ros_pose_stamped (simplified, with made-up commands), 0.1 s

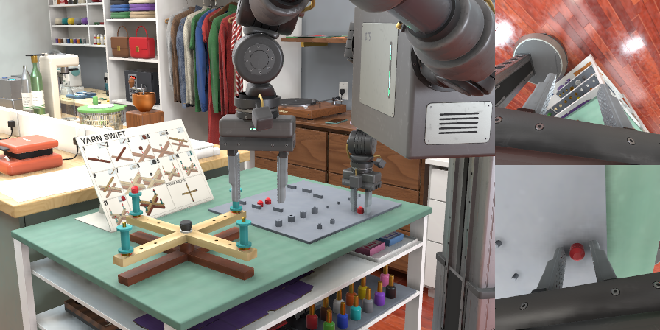R -20 -570 23, 0 0 -100, -69 73 1, 35. L 401 259 336, 0 0 -100, 96 -27 0, 60. Base. Camera 509 1137 600, -10 -97 -24, -99 11 -1
right_pose: {position: {x: -0.0196, y: -0.5696, z: 0.0228}, orientation: {x: 0.369, y: -0.930, z: -0.003, w: 0.001}}
right_gripper: {position: 0.0348}
left_pose: {position: {x: 0.4011, y: 0.2591, z: 0.3355}, orientation: {x: 0.796, y: 0.605, z: -0.001, w: 0.000}}
left_gripper: {position: 0.0598}
base: {forward: 0.0000, left: 0.0000, turn_left: 0.000}

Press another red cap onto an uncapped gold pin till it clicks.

right_pose: {position: {x: -0.0203, y: -0.5703, z: 0.0227}, orientation: {x: 0.369, y: -0.930, z: -0.003, w: 0.001}}
left_pose: {position: {x: 0.4013, y: 0.2591, z: 0.3355}, orientation: {x: 0.796, y: 0.605, z: -0.001, w: 0.000}}
